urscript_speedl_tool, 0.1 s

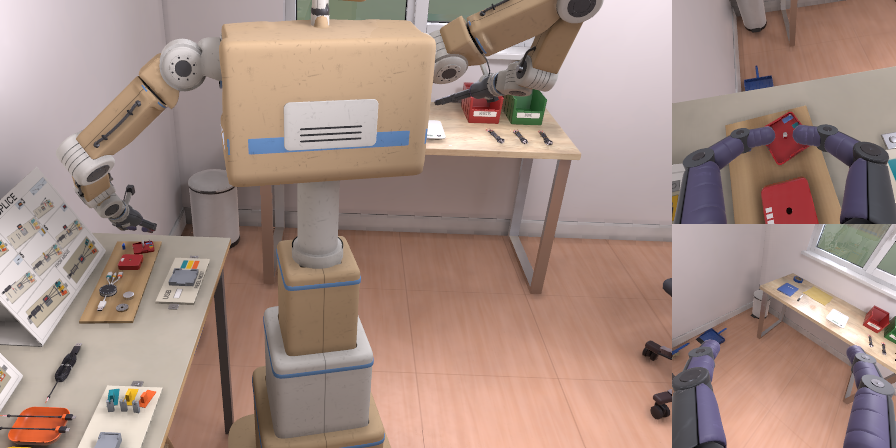R 354 533 1689, -41 41 82, 83 -21 52, 126, tips 0 -74 146, 0 74 147. L -535 928 1587, 11 74 67, 99 0 -17, 16, tips 0 16 130, 0 -16 131. Base. Camera 1001, 1 49 87, 100 -3 0

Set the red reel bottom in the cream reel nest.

speedl(in_tool([0.000, 0.000, 0.000, 0.00, 0.00, 0.00]), a=5) # right
rq_move(0) # right
set_thumb([0.000, 0.000, 0.000]) # right
set_index([0.000, 0.000, 0.000]) # right
speedl(in_tool([-0.015, -0.001, 0.022, 0.00, 0.00, 0.00]), a=5) # left
rq_move(223) # left
set_thumb([0.000, 0.000, 0.000]) # left
set_index([0.000, 0.000, 0.000]) # left
set_base([0.000, 0.000, 0.00])
